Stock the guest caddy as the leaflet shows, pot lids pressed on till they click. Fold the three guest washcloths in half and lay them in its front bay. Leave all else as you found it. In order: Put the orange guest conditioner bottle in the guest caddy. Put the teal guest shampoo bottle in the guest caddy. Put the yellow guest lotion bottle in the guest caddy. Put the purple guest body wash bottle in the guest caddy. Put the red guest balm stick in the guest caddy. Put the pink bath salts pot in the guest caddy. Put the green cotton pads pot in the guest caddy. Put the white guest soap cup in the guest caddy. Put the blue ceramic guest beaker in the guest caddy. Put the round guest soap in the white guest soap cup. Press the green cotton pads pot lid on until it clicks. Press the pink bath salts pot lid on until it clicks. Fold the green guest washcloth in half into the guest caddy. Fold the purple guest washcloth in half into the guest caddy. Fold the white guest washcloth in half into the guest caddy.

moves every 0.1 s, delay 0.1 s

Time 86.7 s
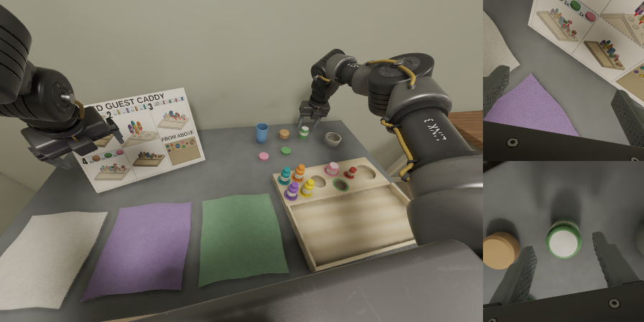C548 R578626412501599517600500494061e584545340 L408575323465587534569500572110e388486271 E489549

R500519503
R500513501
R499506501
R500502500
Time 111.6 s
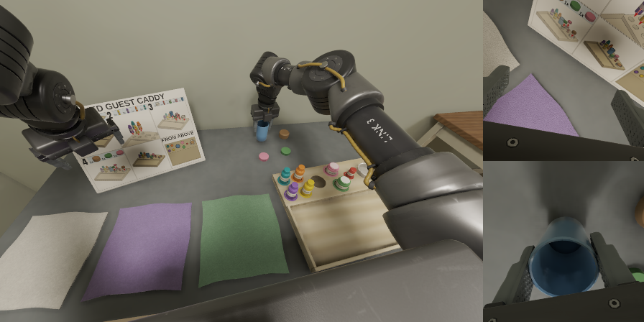C549 R525620406497599510598500522056e550539341 L408576323465587534569500572110e388486271 E489549

R512471488
R521480480
R529490474
R534496470e558484493
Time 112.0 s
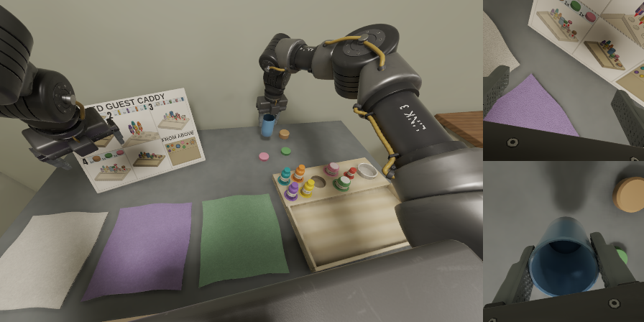C548 R533611398498599511598500522056e567529340 L408576323465587534569500572110e388486271 E489549

R535499468
R535499468
R534499468
R535500468
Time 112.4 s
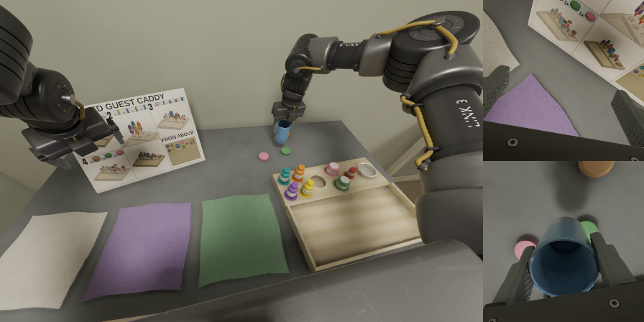C548 R547611385497599511598500522056e589525335 L408576323465587534569500572110e388486271 E489549

R535500469
R535500469
R533499468
R529499465e537498478
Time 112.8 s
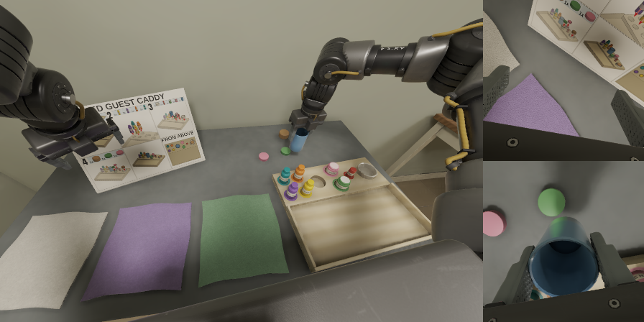C549 R561611373497599511598500522056e608525327 L408576323465587534569500572110e388486271 E489549

R524500462e533498478
R518500459
R512500456
R509500455
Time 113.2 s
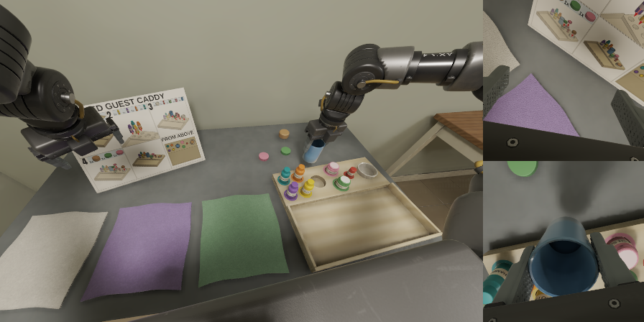C548 R569611356497599511598500522056e620525318 L408575323465587534569500572110e388486271 E489549

R509501456
R508507464
R506512475
R505515486e505505497
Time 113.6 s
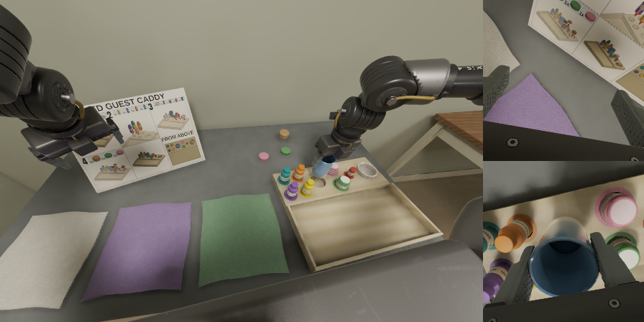C548 R572613341497599511598500522056e628528313 L408575323465587534569500572110e388486271 E489549

R503513494e501504500
R501508497
hold
hold
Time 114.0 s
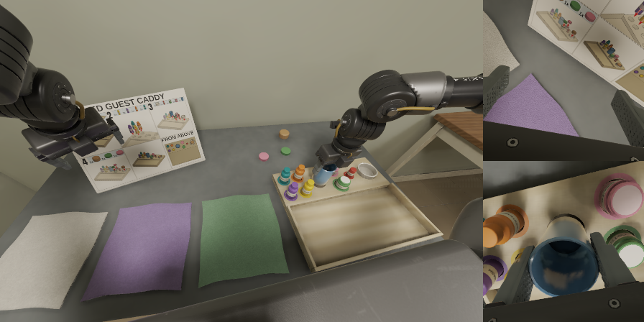C549 R573617339497599510598500522056e629530312 L408576323465587534569500572110e388486271 E489549

hold
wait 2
R501502501
R501504501
R501505500
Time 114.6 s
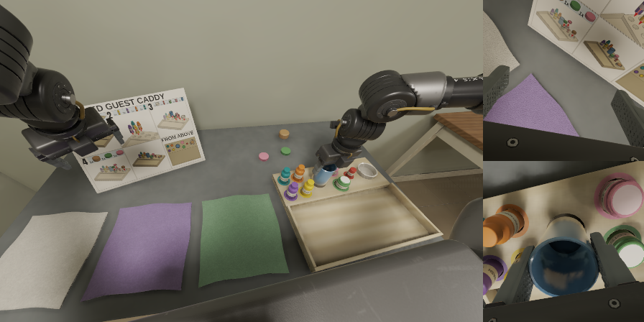C548 R573618340497599510598500522056e629530313 L408576323465587534569500572110e388486271 E489549

R500505500
R500506500
R500506499
R500506499
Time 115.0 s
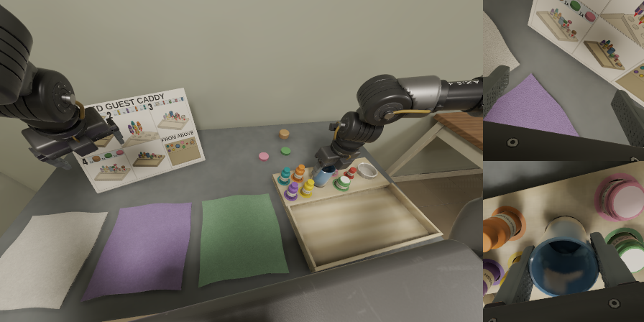C548 R573620340498599510598500522056e629532313 L408576323465587534569500572110e388486271 E489549

R500505500
R500505500
R500505500
R500506500
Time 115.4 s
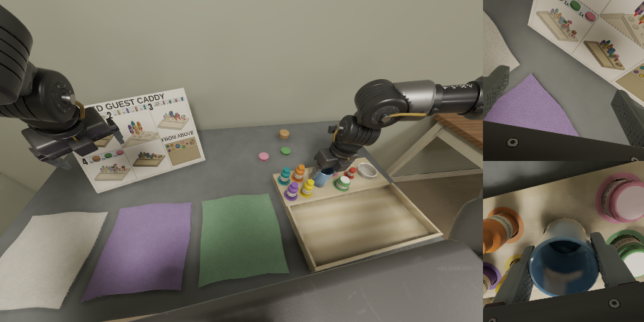C548 R573623340497599510598500522056e629533314 L408576323465587534569500572110e388486271 E489549

R500506500
R500505500
R500505500
R500499500
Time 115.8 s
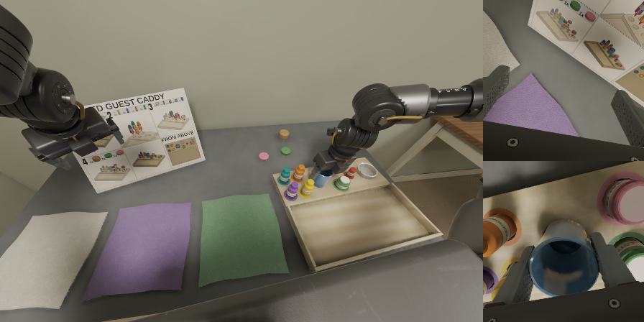C548 R573624340497599510598500522056e628534314 L408576323465587534569500572110e388486271 E489549

hold
hold
hold
hold
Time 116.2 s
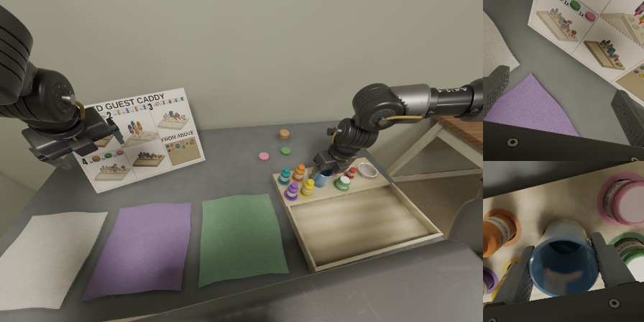C549 R573624340497599510598500522056e628534314 L408576323465587534569500572110e388486271 E489549

hold
R500500500500500500512
hold
hold
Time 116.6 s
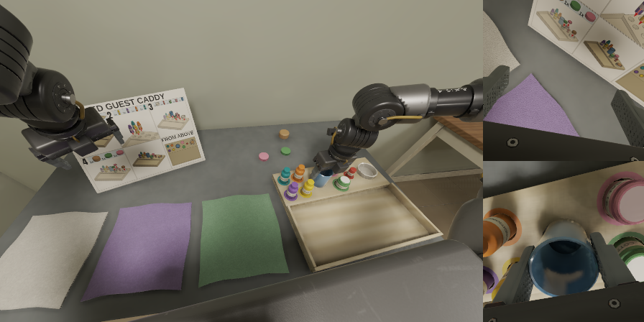C549 R573624340497599510598500522067e628534314 L408576323465587534569500572110e388486271 E489549

hold
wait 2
R500495500
R500488500
R499479503
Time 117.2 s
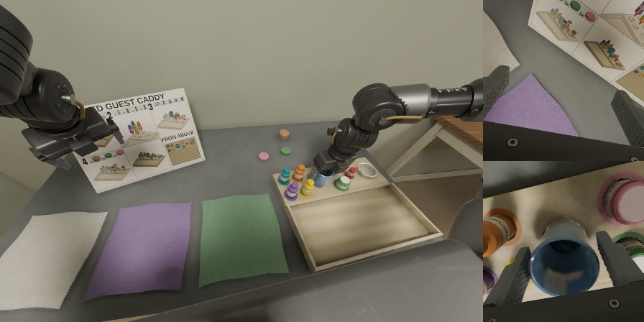C549 R573623340497599510598500522068e629533313 L408576323465587534569500572110e388486271 E489549

R497473507
R495472517
R493475527
R491485536
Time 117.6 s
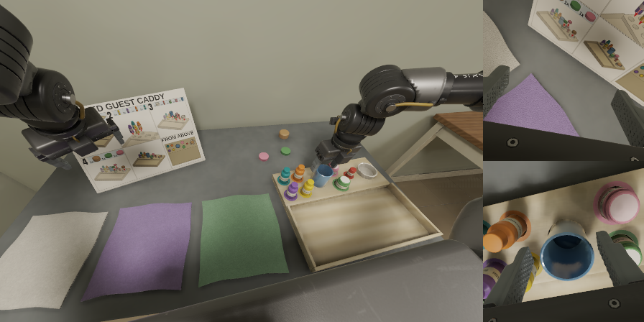C548 R572613345497599510598500522068e626527314 L408576323465587534569500572110e388486271 E489549

R490496542e476493518
R490503545e473496520
R490504546
R490504545
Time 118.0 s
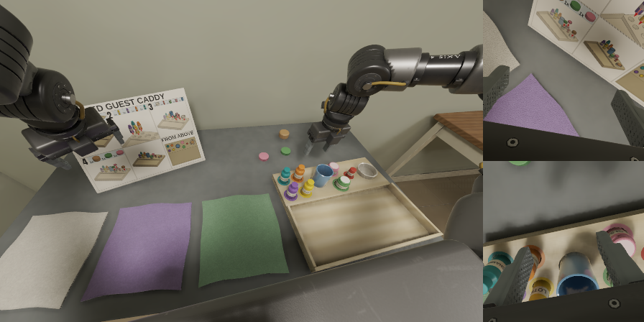C549 R568611362497600510598500522068e616525322 L408576323465587534569500572110e388486271 E489549

R490504545
R490505546501501500500
R489506545
R488508544502504499500
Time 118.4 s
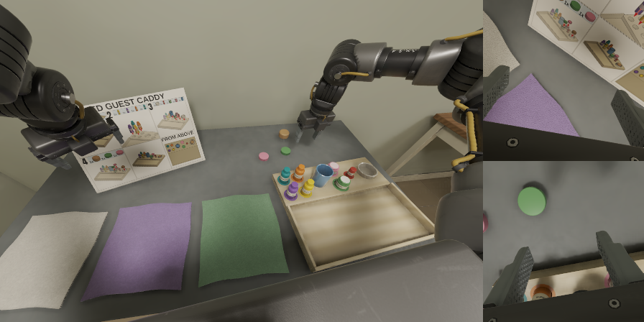C548 R564612380497600510598501521068e603527330 L408575323465587534569500572110e388486271 E489549

R487510544503507499500
R487512544503509500500
R488513543503509500500
R489512539503508500500
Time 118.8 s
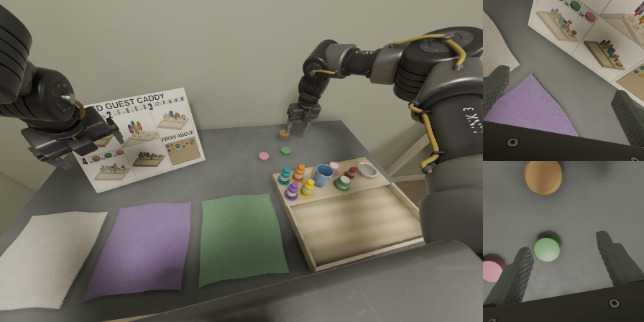C548 R560616396498599512599500513068e590531336 L408575323465587534569500572110e388486271 E489549

R490510533503506500500
R493508524503505500500
R496505516502504499500
R498503509
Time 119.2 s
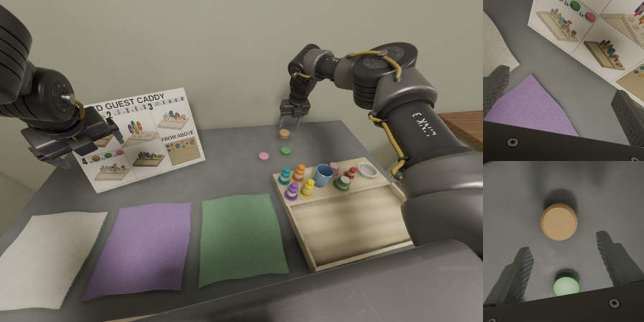C549 R556620410499599515600500504068e574538341 L408576323465587534569500572110e388486271 E489549

hold
hold
hold
R500503500
